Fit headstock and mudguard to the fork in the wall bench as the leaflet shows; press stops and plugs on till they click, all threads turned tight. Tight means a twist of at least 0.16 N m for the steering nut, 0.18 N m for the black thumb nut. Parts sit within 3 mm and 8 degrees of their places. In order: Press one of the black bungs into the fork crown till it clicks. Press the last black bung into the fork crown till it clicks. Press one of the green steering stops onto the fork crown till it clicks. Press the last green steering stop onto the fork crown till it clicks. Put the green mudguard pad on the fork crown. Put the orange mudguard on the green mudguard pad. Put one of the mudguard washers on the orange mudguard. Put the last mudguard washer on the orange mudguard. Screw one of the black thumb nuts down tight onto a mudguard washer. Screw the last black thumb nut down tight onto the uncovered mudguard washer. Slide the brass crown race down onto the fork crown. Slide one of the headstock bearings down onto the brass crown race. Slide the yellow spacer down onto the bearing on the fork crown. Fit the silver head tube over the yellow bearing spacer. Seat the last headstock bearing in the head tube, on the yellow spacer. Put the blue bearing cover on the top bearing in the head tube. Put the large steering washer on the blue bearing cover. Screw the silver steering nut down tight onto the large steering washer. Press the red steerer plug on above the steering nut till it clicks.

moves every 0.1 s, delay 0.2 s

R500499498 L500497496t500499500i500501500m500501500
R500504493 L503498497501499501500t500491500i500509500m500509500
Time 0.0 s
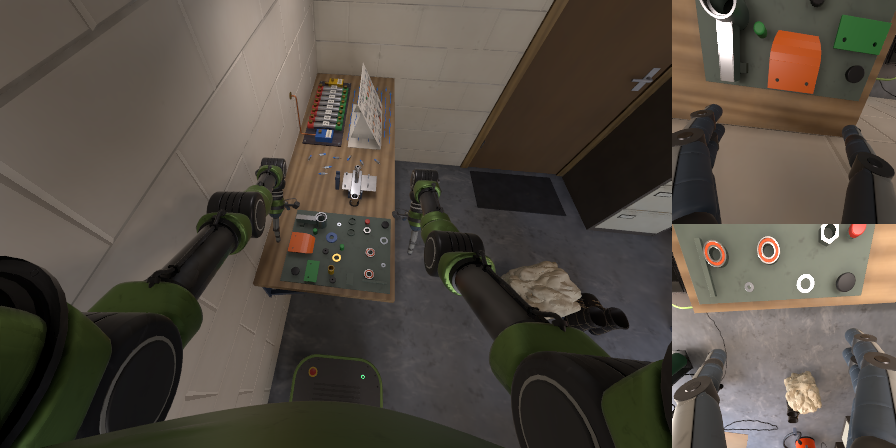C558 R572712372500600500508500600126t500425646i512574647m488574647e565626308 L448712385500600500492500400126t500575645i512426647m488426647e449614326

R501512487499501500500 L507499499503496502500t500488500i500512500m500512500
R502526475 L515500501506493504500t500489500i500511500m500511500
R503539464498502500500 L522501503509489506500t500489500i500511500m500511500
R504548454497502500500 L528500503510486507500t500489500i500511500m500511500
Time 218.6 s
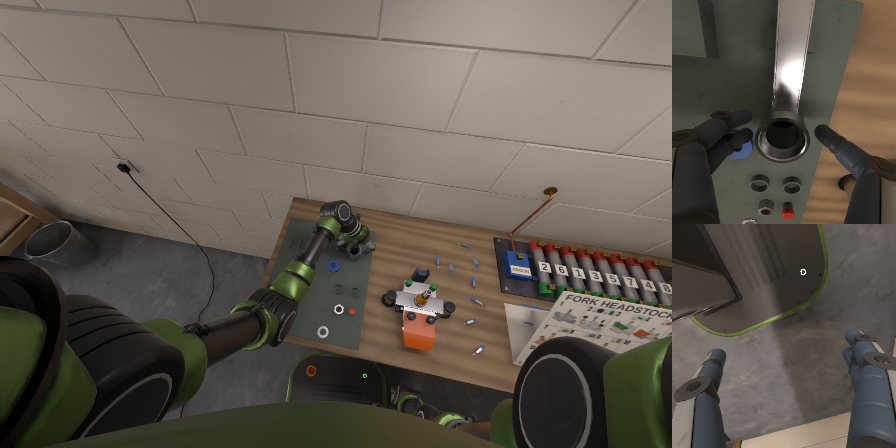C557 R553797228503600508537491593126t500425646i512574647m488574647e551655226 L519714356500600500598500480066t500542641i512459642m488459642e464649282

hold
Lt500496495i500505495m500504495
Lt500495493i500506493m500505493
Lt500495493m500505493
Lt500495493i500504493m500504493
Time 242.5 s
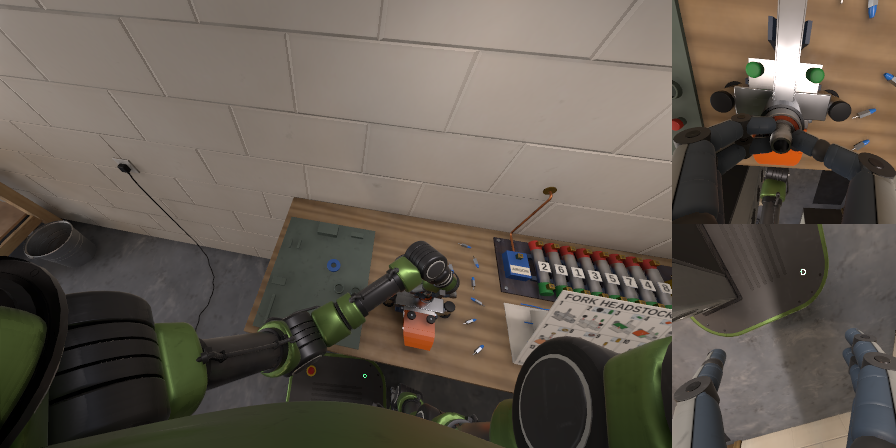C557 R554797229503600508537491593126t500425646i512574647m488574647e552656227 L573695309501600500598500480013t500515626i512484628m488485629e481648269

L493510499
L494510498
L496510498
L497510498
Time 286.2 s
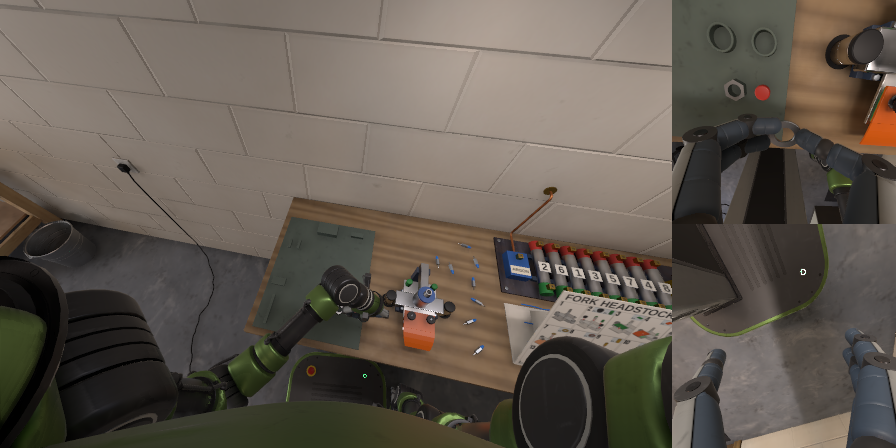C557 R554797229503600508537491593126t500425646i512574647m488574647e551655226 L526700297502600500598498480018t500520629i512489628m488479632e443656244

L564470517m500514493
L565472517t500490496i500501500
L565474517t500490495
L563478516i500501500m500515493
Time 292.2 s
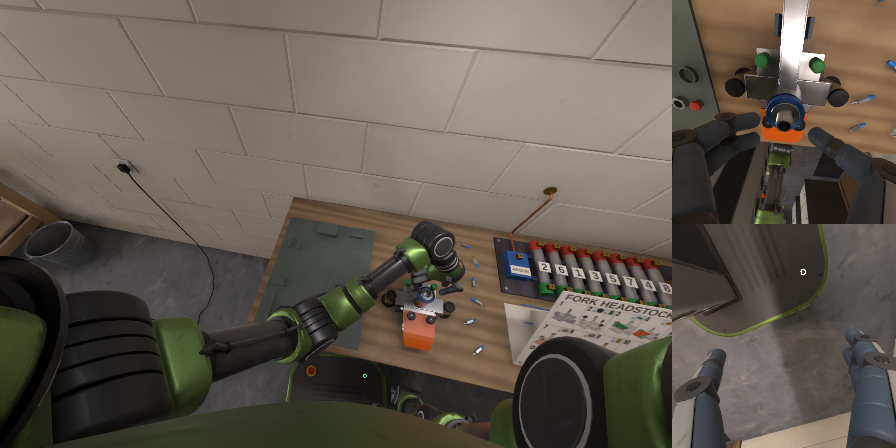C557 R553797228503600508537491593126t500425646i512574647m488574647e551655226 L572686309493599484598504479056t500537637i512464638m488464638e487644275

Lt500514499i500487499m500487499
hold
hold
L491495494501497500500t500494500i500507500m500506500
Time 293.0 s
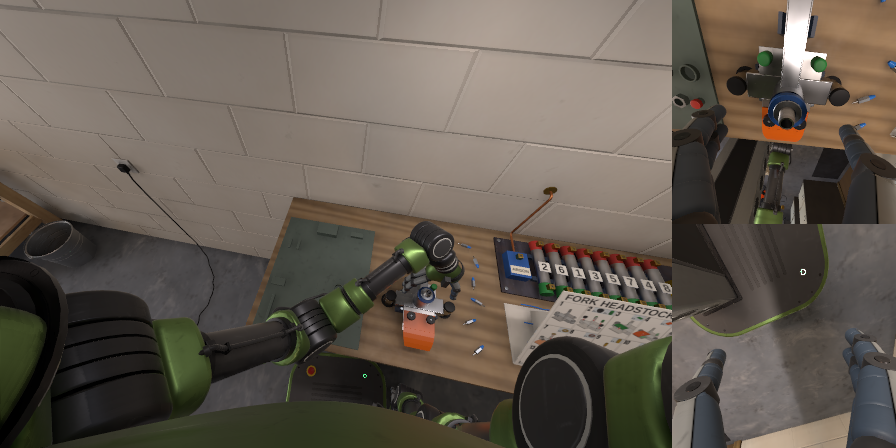C557 R553797228503600508537491593126t500425646i512574647m488574647e551655226 L571685309493599485598503480125t500572646i512430647m488429647e485645273

L434513470504479500500t500489500i500512500m500512500
L432517476505478500500t500489500i500512500m500511500
L431520482505478500500t500489500i500512500m500511500
L431522490505477501500t500489500i500512500m500512500
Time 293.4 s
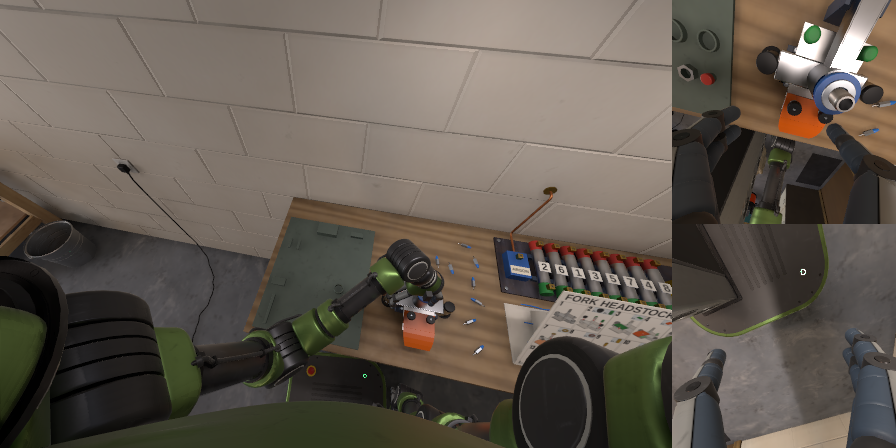C557 R553797228503600508537491593126t500425646i512574647m488574647e551655226 L555687300496599488600504501092t500555646i512447647m488446647e469653262

L430524497504477501500t500489500i500512500m500512500
L431526504504478501500t500489500i500512500m500512500
L432528509505478500500t500490500i500505500m500505500
L435530515505478500500t500495500i500505500m500505500
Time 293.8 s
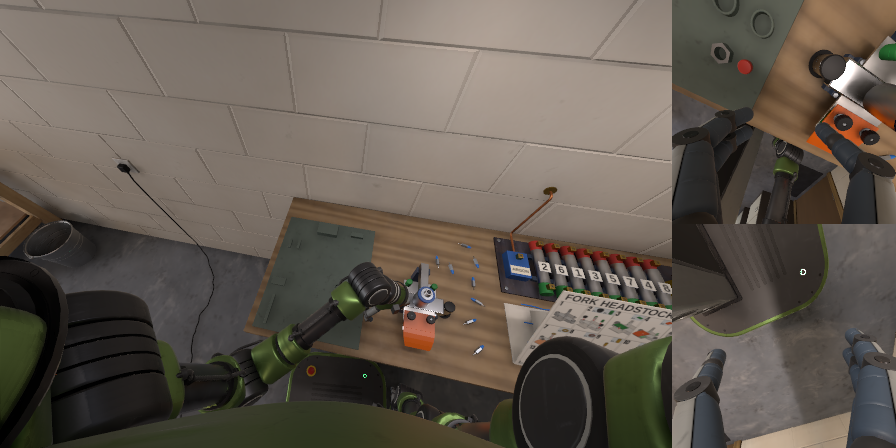C557 R553797229503600508537491593126t500425646i512574647m488574647e551655226 L534693296499600492597503525066t500542646i512460647m488459647e448657249

L439531519505478501500i500501500m500501500
L449531519505481501500t500494498i500506499m500506499
L461530516504484501500t500498500i500502500m500503500
L475526510503489501500t500493498i500505499m500505499
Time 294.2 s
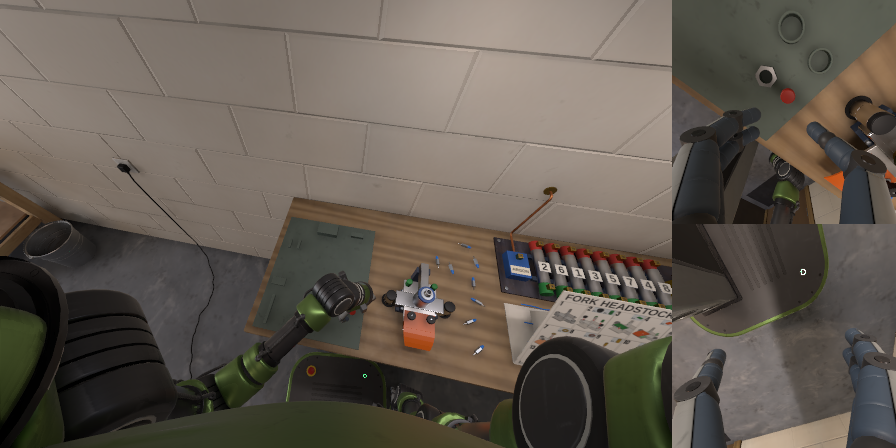C557 R554797229503600508537491593126t500425646i512574647m488574647e552655226 L514702300501600496588501547051t500534646i512467647m488466647e434655237

L487521505t500501500i500499500m500501500
L495514502t500501500
L498509501t500503501
L500505500
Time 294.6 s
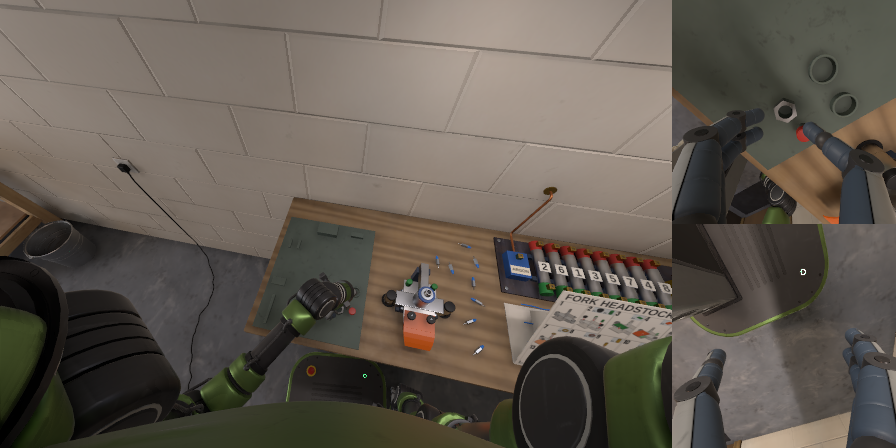C557 R554797229503600508537491593126t500425646i512574647m488574647e552655226 L504710304500600499581500559042t500529645i512471646m488470646e431653231

Lm500499500
hold
hold
hold
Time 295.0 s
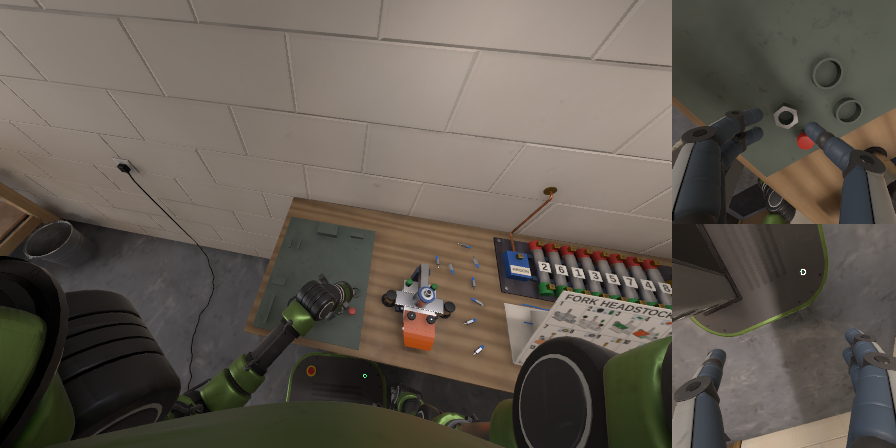C557 R554797229503600508537491593126t500425646i512574647m488574647e552655226 L504713304500600500580500559046t500532645i512469646m488470646e431653231

hold
L500500500
L501500500
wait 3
L501507500500498499500
L502513500500497499500
L502519500500497499500
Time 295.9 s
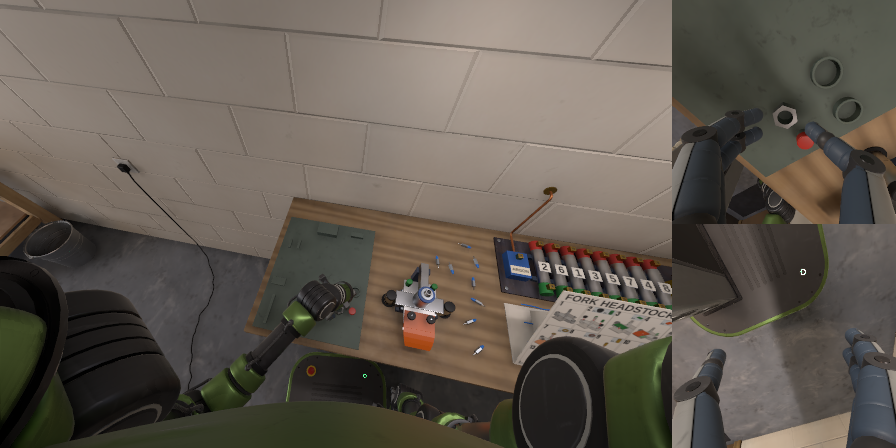C557 R554797229503600508537491593126t500425646i512574647m488574647e551655226 L504713304500600500580500559046t500532645i512469646m488469646e431653231

L502520500
L501517500
L500511500
L500506500
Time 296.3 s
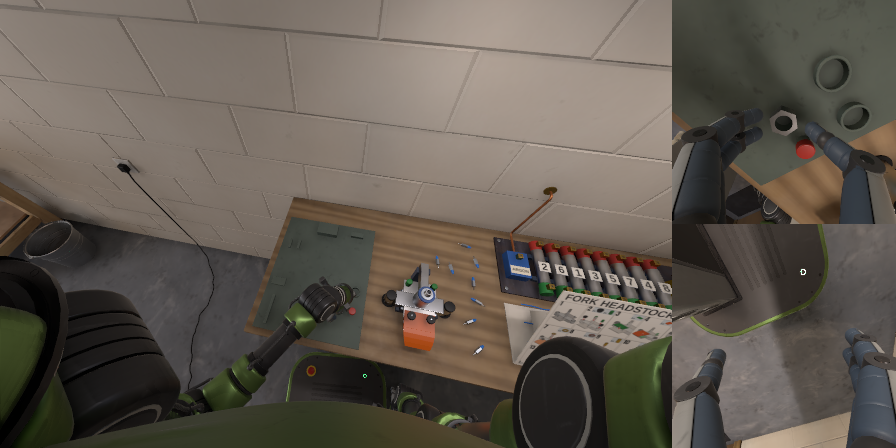C557 R554797229503600508537491593126t500425646i512574647m488574647e551655226 L505718305501600500579500562046t500532645i512469646m488469646e431654232

hold
hold
hold
hold
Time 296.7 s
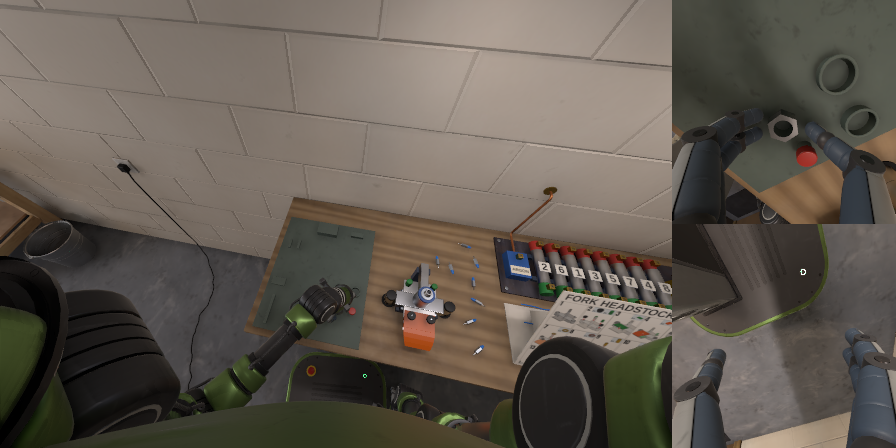C557 R554797229503600508537491593126t500425646i512574647m488574647e551655226 L505721305501600500579500562046t500532645i512469646m488469646e432654232

Lt500495500i500504500m500504500
hold
Lt500495500m500504500
Lt500495500i500504500m500504500
Lt500495500i500504500m500504500
Lt500495500i500504500m500504500
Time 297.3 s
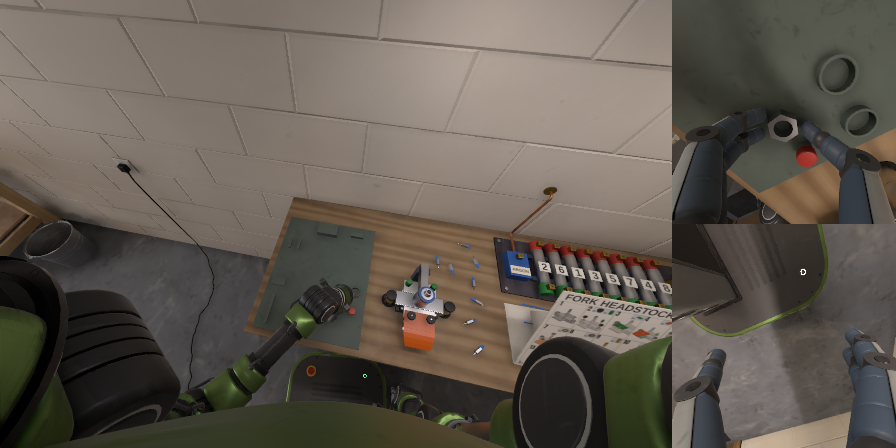C557 R554797229503600508537491593126t500425646i512574647m488574647e552655226 L505721305501600500579500562039t500528645i512472646m488472646e432654232

Lt500495500i500504500m500504500
Lt500495500i500504500m500504500
Lt500495500i500504500m500504500
Lt500501500i500499500m500504500
Lt500496498i500502499m500502499
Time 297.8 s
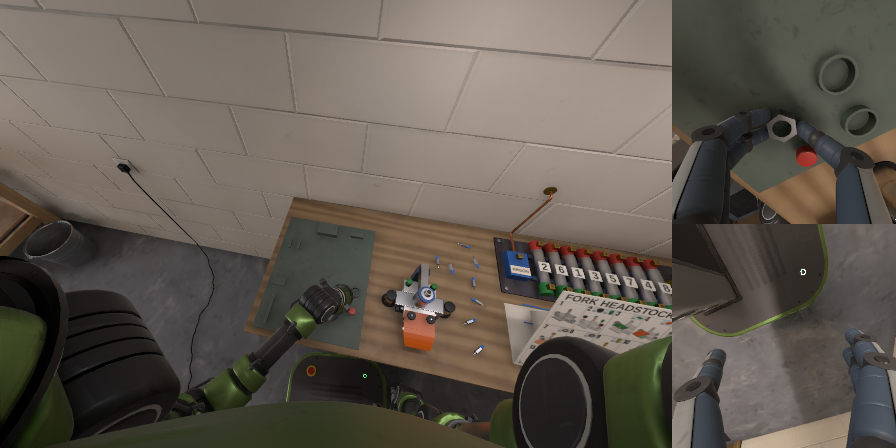C557 R554797229503600508537491593126t500425646i512574647m488574647e552655226 L505721305501600500579499562027t500522646i512477646m488478646e432654232

Lt500492497i500505499m500505499
Lt500488496i500508498m500507498
hold
L500497499m500508498
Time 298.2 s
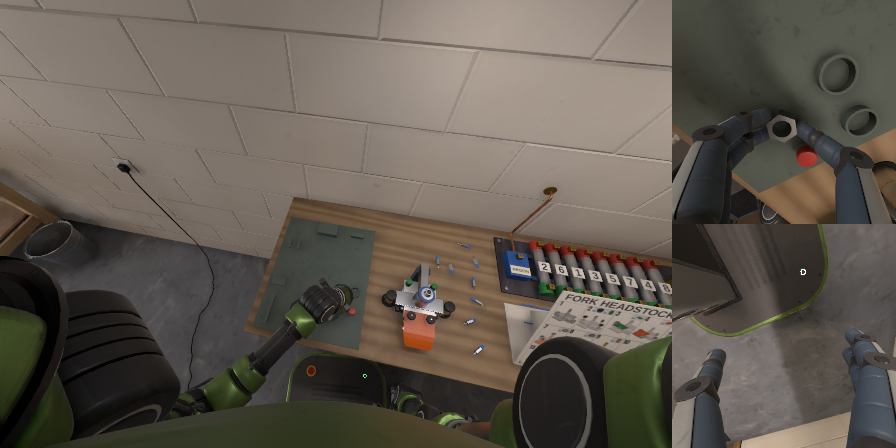C557 R554797229503600508537491593126t500425646i512574647m488574647e552655226 L505721305501600500579500562026t500521645i512478646m488478646e432654232

L500493499m500509497
L502483500500502500500
L505471500500506500500
L514460501500511500500
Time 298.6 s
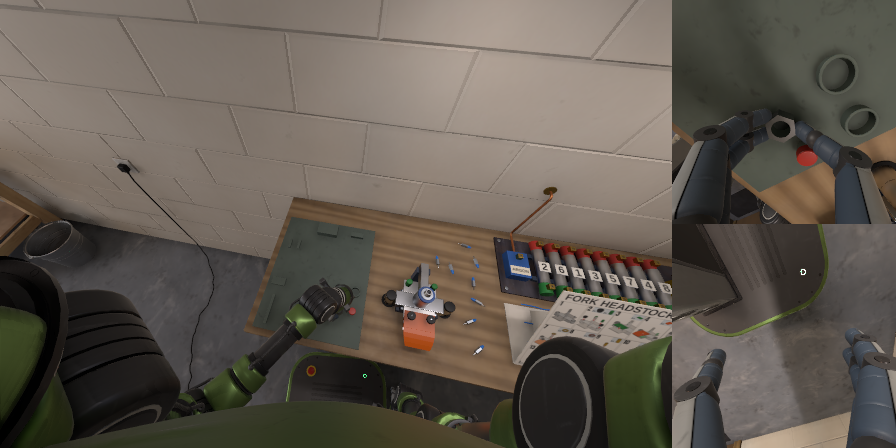C557 R554797229503600508537491593126t500425646i512574647m488574647e551655226 L505720304501600500579500562024t500519645i512478646m488478646e431654232

L527452502500517500500
L541449502500520500500
L552451503500522500500
L559454503500523500500
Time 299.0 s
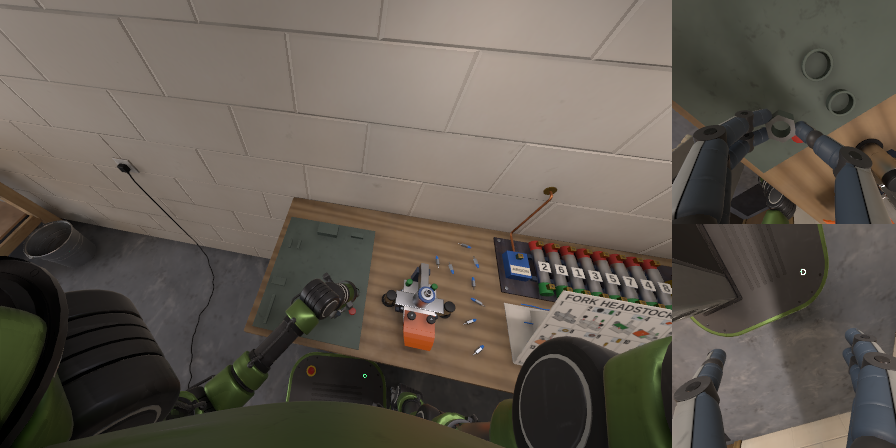C557 R554797229503600508537491593126t500425646i512574647m488574647e552655226 L507712305501600500582500557024t500519645i512478646m488478646e433654234

L563457504500523500500
L565460503500523500500
L566463503500523500500
L568465503500523500500
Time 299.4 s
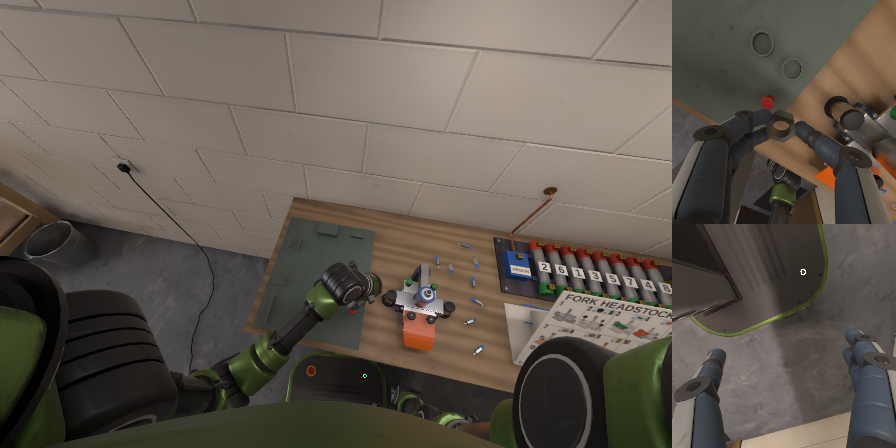C557 R554797228503600508537491593126t500425646i512574647m488574647e551655226 L525696306500600500594500533024t500519645i512478646m488478646e443657245

L569467504500523500500
L570470504500523499500
L571473504500523499500
L566480503500521499500
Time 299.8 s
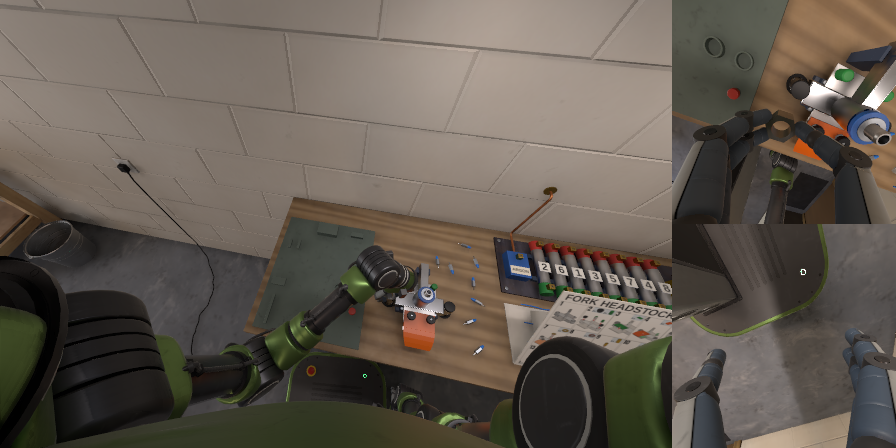C557 R553797228503600508537491593126t500425646i512574647m488574647e551655226 L545685307500600500600500510024t500519645i512478646m488478646e460655258

L556490502500518499500
L540500501500514500500
L523507500
L510509500
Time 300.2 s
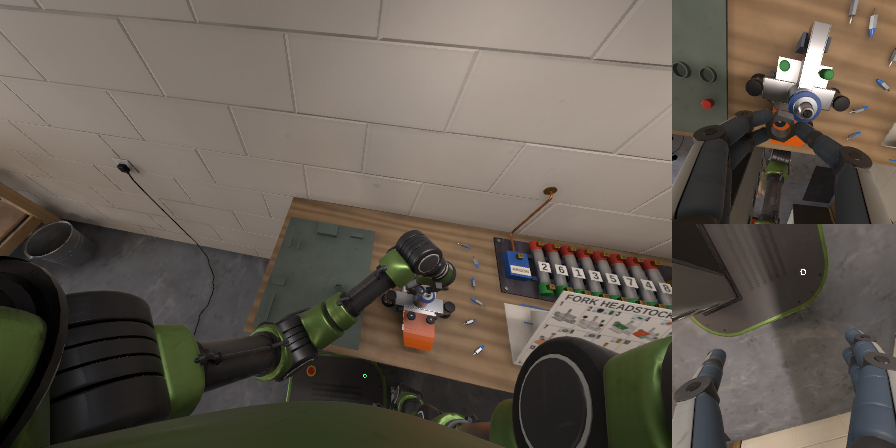C557 R553797228503600508537491593126t500425646i512574647m488574647e551655226 L564679308500600500599500489024t500519645i512478646m488478646e478650268

L502508500
L499506499
L499503499500500499500
hold
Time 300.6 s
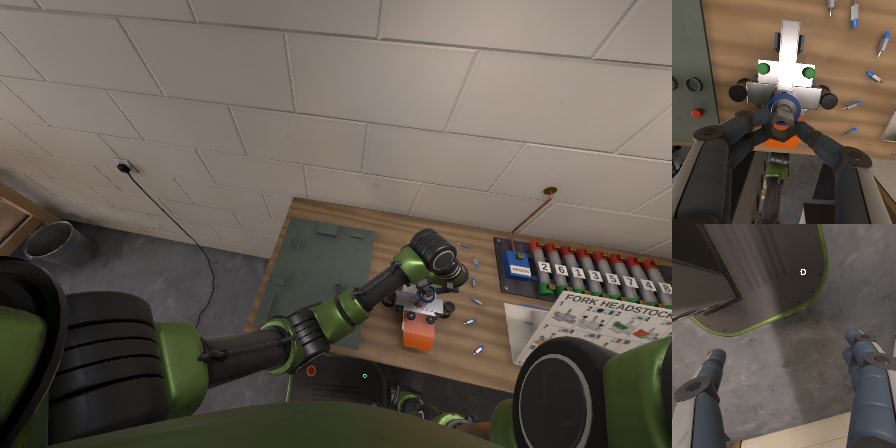C557 R553797228503600508537491593126t500425646i512574647m488574647e551655226 L572681309500600500598500479024t500519645i512478646m488478646e483647270

hold
hold
hold
hold
L498499499
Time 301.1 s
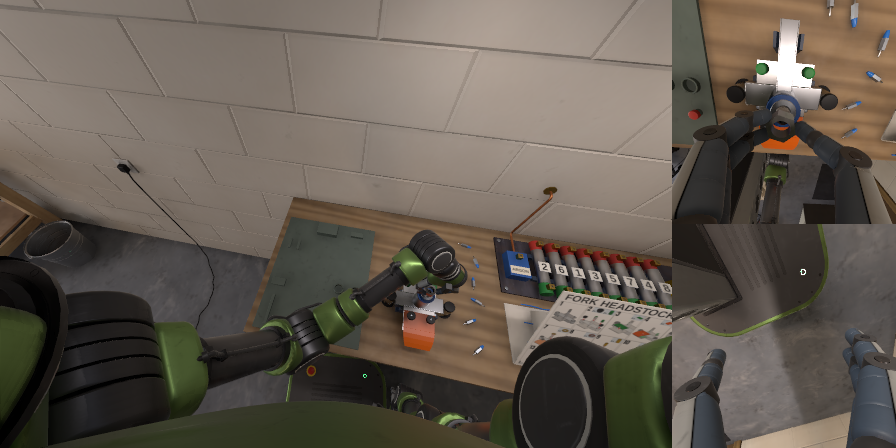C557 R553797228503600508537491593126t500425646i512574647m488574647e551655226 L572682309501600500598500479024t500519645i512478646m488478646e482648270

L497499499
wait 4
L501502500500500501500
L502505500499499502500
L502508500
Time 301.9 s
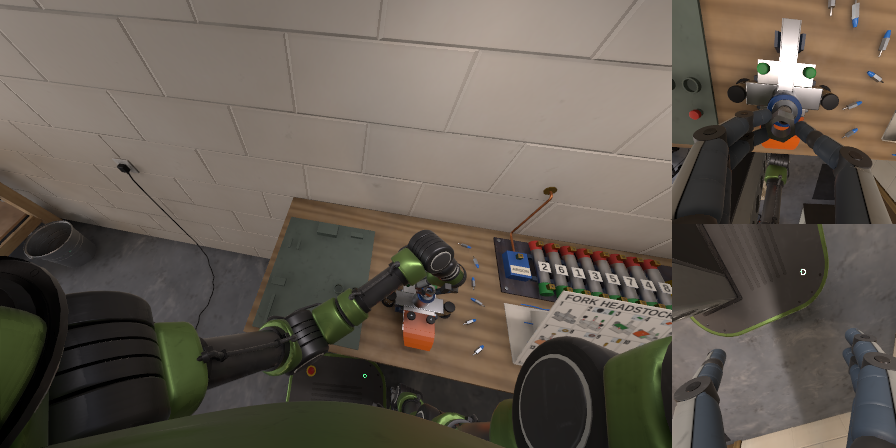C557 R553797228503600508537491593126t500425646i512574647m488574647e551655226 L571682309501600500598499479024t500519645i512478646m488478646e482648269

L501509499
L500510499
L499510499
L499509499
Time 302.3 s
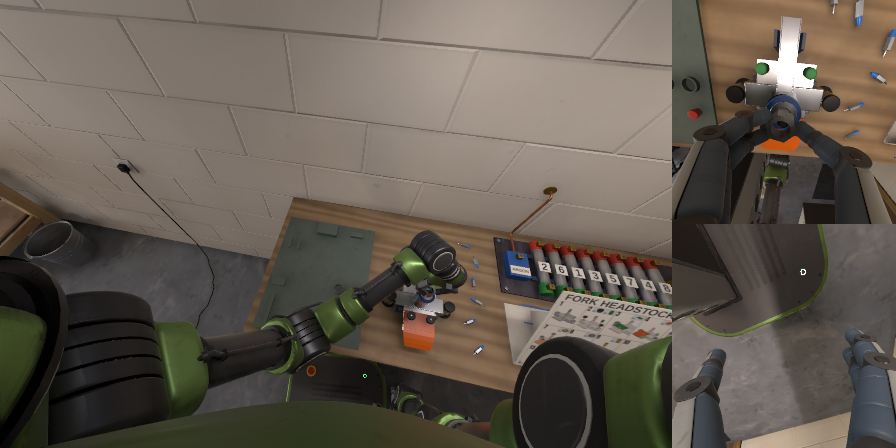C557 R553797228503600508537491593126t500425646i512574647m488574647e551655226 L572684309499600499598501480024t500519645i512478646m488478646e483647270

L499506499
L499504499
hold
hold
